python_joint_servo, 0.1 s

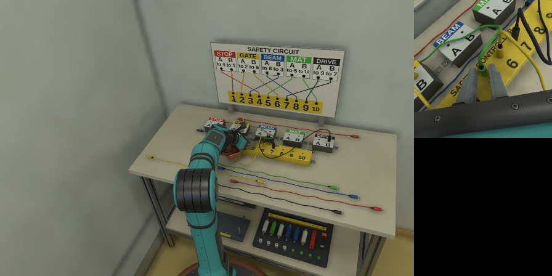R joints -17 -4 124 -64 48 -82, 673 37 66, 60 -51 -61, -64 -76 0, 20. Base. Camera -440 -353 1150, 66 38 -66, 39 -91 -14
arm.servo_j([-0.305, -0.078, 2.165, -1.118, 0.833, -1.426])
arm.gripper.move(0.020)
base.move(0.000, 0.000, 0.000)

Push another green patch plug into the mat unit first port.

arm.servo_j([-0.320, -0.100, 2.150, -1.088, 0.860, -1.461])
